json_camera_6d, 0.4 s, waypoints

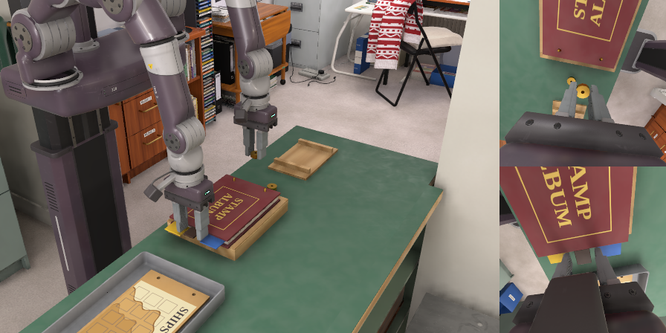R -123 133 1142, 2 87 50, 83 26 -49, 44. L 15 -37 1318, 1 87 49, -84 -26 47, 24. Base. Camera 747, -1 -87 -50
{"right": {"position": [-0.123, 0.133, 1.142], "rotation": [0.553, -0.422, 0.718, 0.833, 0.262, -0.487], "gripper": 0.044}, "left": {"position": [0.015, -0.037, 1.318], "rotation": [-0.539, 0.419, -0.731, -0.843, -0.256, 0.474], "gripper": 0.024}, "base": [0.000, 0.000, 0.000]}

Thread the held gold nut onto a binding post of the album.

{"right": {"position": [-0.139, 0.093, 1.097], "rotation": [0.553, -0.422, 0.719, 0.833, 0.262, -0.487], "gripper": 0.083}, "left": {"position": [0.028, 0.001, 1.282], "rotation": [-0.119, 0.487, -0.865, -0.993, -0.051, 0.109], "gripper": 0.000}, "base": [0.000, 0.000, 0.000]}
